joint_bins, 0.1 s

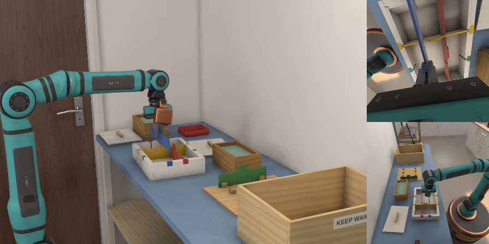R joints -27 -6 100 -2 86 102, 541 232 135, 1 -4 -100, 97 25 0, 4. Base. Camera 522 -1769 703, 6 97 -25, 100 -7 -3

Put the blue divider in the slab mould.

128 128 129 128 127 128 1 128 128 128
